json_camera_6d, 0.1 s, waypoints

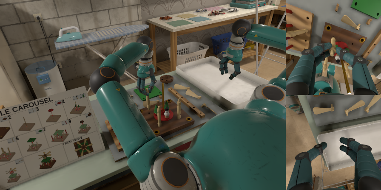R 423 -105 947, 7 74 67, -33 -62 72, 32, tips 0 -25 145, 12 24 146, -12 24 147. L 23 -18 929, 7 83 56, 75 -41 52, 8, tips 0 13 145, 12 -12 146, -12 -11 146. Base. Camera 671, -8 -83 -55
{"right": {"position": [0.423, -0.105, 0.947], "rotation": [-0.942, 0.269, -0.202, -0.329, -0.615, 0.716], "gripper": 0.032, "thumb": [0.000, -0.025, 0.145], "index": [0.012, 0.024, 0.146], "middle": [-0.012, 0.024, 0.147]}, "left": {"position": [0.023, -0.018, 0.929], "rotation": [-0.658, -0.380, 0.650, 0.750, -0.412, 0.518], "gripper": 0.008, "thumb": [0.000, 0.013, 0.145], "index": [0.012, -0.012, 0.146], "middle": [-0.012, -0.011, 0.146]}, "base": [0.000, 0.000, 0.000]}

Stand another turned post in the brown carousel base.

{"right": {"position": [0.422, -0.104, 0.947], "rotation": [-0.942, 0.269, -0.202, -0.329, -0.616, 0.716], "gripper": 0.033, "thumb": [0.000, -0.025, 0.145], "index": [0.012, 0.025, 0.146], "middle": [-0.012, 0.025, 0.147]}, "left": {"position": [0.026, -0.008, 0.936], "rotation": [-0.652, -0.384, 0.654, 0.755, -0.409, 0.512], "gripper": 0.000, "thumb": [0.000, 0.004, 0.140], "index": [0.012, -0.004, 0.143], "middle": [-0.012, -0.005, 0.143]}, "base": [0.000, 0.000, 0.000]}
